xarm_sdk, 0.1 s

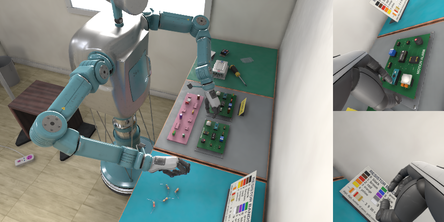R 482 -410 161, 61 10 -79, 78 14 62, 10, tips 17 29 107, 18 65 108, 6 43 74. L 504 39 57, 1 -2 -100, -78 62 -2, 16, tips 15 -25 124, 15 -69 125, 7 -43 75. Base. Camera 594 -904 1020, -23 66 -72, 94 33 0
right.set_servo_cartesian([482.5, -410.0, 160.7, 142.0, 0.1, 99.9])
right.set_gripper_position(90)
right.move_thumb(17.4, 29.1, 106.9)
right.move_index(17.8, 65.0, 107.9)
right.move_middle(6.3, 43.5, 74.3)
left.set_servo_cartesian([504.0, 39.4, 56.6, -178.9, -0.3, -128.3])
left.set_gripper_position(144)
left.move_thumb(15.1, -25.1, 124.0)
left.move_index(15.0, -69.5, 125.5)
left.move_middle(6.6, -43.2, 74.5)
base.move(0.0, 0.0, 0.0)

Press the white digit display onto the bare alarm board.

right.set_servo_cartesian([482.5, -410.3, 160.4, 142.1, 0.1, 99.9])
right.move_thumb(17.4, 28.5, 106.8)
right.move_index(17.8, 64.8, 107.8)
right.move_middle(6.3, 43.6, 73.7)
left.set_servo_cartesian([484.9, 54.4, 56.9, -179.1, -0.8, -146.4])
left.move_thumb(15.0, -24.8, 124.0)
left.move_index(15.1, -69.7, 125.0)
left.move_middle(6.6, -43.2, 74.6)
base.move(-0.1, -0.3, 0.0)
